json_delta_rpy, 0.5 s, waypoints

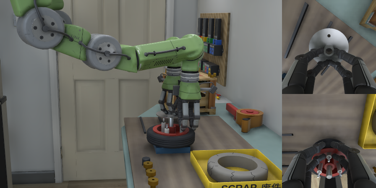R 551 -7 88, -1 0 -100, -1 -100 0, 13, tips 19 -17 146, 18 12 146, -18 16 146, -18 -17 146. L 553 252 64, 0 0 -100, 86 51 0, 20, tips 19 18 146, 18 -19 146, -18 -4 146, -18 6 146. Base. Camera 275 -1089 442, 11 97 -22, 99 -11 1

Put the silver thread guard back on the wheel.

{"right": {"position": {"x": -4.0, "y": -8.0, "z": 29.7}, "rotation": {"roll": -0.1, "pitch": -0.2, "yaw": -2.3}, "grip": 0.28, "thumb": {"thumb_x": 0.0, "thumb_y": -9.1, "thumb_z": 0.3}, "index": {"index_x": 0.0, "index_y": 13.6, "index_z": 0.6}, "middle": {"middle_x": 0.0, "middle_y": 8.6, "middle_z": 0.6}, "ring": {"ring_x": 0.0, "ring_y": -7.9, "ring_z": 0.5}}, "left": {"position": {"x": -15.3, "y": -85.6, "z": 59.4}, "rotation": {"roll": 0.0, "pitch": -0.1, "yaw": -0.5}, "grip": 0.04, "thumb": {"thumb_x": -0.1, "thumb_y": -15.2, "thumb_z": -6.0}, "index": {"index_x": 0.0, "index_y": 21.7, "index_z": -8.9}, "middle": {"middle_x": 0.0, "middle_y": 21.6, "middle_z": -11.9}, "ring": {"ring_x": 0.0, "ring_y": -20.0, "ring_z": -11.6}}, "base": {"forward": 0.0, "left": 0.1, "turn_left": 0.0}}
